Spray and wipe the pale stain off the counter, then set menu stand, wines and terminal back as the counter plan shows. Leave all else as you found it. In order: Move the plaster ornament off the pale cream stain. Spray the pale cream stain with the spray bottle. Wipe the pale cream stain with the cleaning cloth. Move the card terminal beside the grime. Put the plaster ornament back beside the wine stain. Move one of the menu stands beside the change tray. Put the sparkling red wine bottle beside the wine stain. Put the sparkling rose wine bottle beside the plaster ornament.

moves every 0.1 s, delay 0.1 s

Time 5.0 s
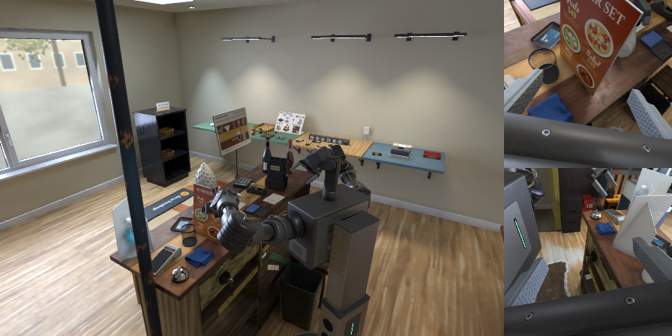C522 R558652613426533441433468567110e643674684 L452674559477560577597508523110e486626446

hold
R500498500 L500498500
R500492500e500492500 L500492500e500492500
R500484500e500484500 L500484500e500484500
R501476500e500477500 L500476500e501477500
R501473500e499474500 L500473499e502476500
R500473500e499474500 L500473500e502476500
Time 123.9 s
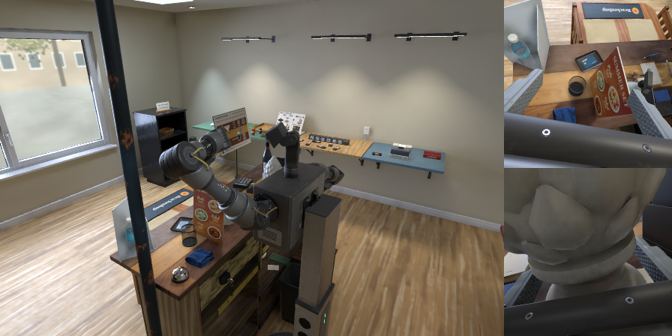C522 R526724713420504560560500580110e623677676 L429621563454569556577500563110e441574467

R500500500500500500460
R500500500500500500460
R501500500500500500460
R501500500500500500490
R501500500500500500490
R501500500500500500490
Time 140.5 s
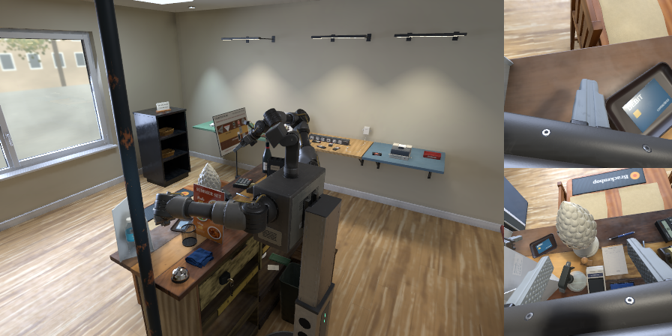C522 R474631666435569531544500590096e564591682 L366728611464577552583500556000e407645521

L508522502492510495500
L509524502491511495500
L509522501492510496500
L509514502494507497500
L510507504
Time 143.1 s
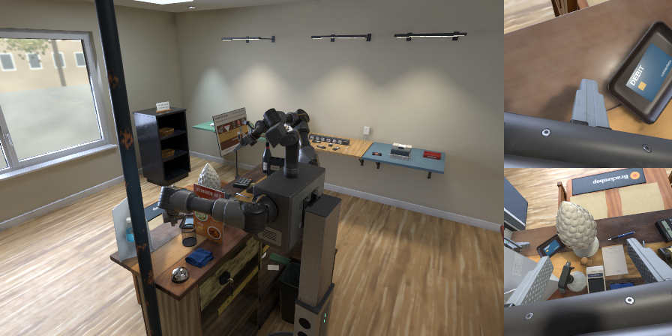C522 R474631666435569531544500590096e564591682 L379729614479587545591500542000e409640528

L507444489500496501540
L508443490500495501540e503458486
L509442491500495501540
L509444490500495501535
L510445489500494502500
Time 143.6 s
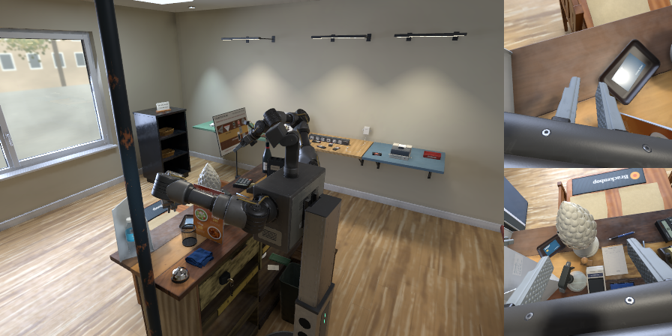C522 R474631666435569531544500590096e564591682 L382701608474586544588502548029e409621519

L512447488500492502500
L516450486500489503500
L519452484500486504500
L522456482500484505500e520460500
L524458481500482505500e523460504
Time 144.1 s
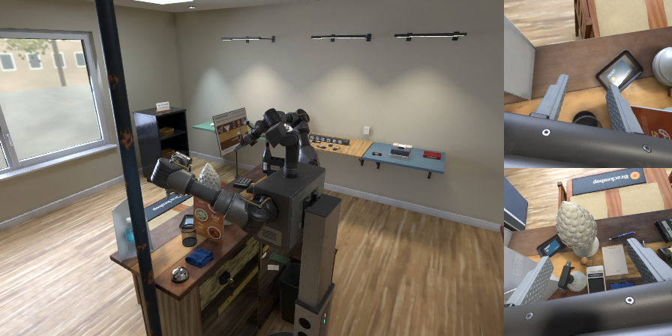C522 R474631666435569531544500590096e564591682 L389676601463584540579505561050e414604514

L526460481500482506500
L529463484500482505500e531460513
L534471490500485504500e539456518
L539479497500489503500e545457522
L547489505499493502500e542468527
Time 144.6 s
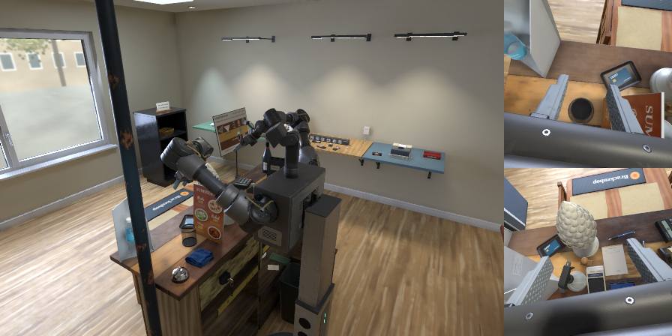C522 R474631666435569531544500590096e564591682 L402658593447580529558510581050e427584517

L552496511499496501500e542475531
L555501515e543479533
L553503516e541483531
L549503515500500500500
L541502512
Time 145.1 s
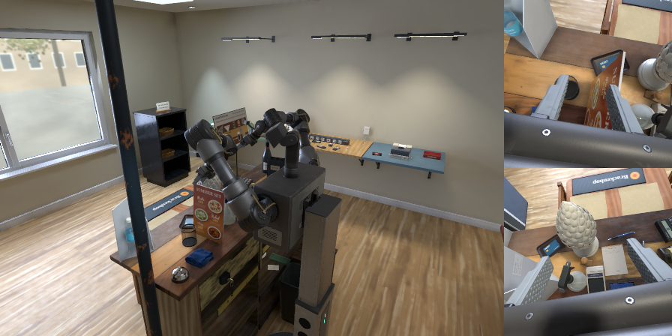C522 R474631666435569531544500590096e564591682 L427655599443578524552512585050e448571532

L529501509
L519502505
L509501502
hold
L500500500
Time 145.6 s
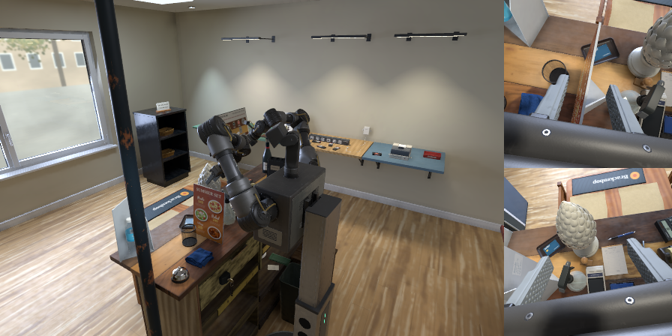C522 R474631666435569531544500590096e564591682 L440656603443578524552512585050e457570540

hold
hold
hold
L500500500500499500500
L500500501
hold
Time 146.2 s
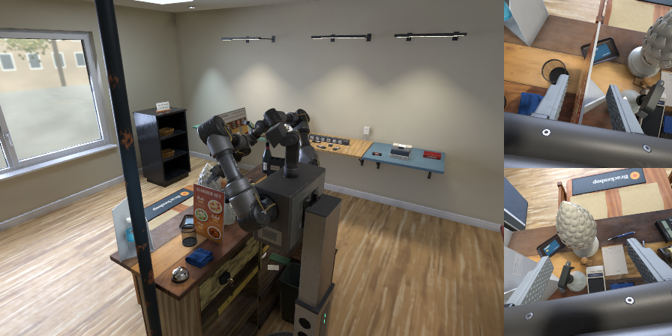C522 R474631666435569531544500590096e564591682 L440656603443578524551512585050e457570540

hold
hold
L499504500
L497508501500501500500
L494516502
L491521503
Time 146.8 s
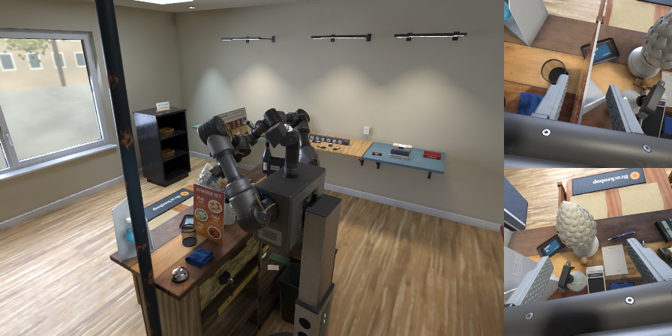C522 R474631666435569531544500590096e564591682 L440657603443578524552512585050e457571541

L489526504
L488528504500501500500
L490526503
L492520502e493511508
L495514501
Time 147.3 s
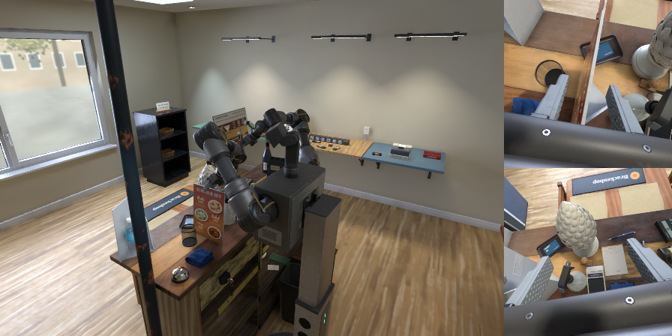C522 R474631666435569531544500590096e564591682 L435669605443578525553512584050e451578546

L497509500
hold
hold
hold
L500500500500500500460
L500500500500500500460
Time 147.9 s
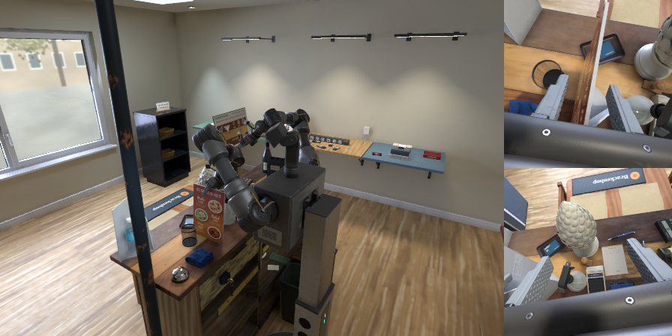C522 R474631666435569531544500590096e564591682 L433674605443578525553512584050e450580548

L500500500500500500460
L500500500500500500460
hold
hold
hold
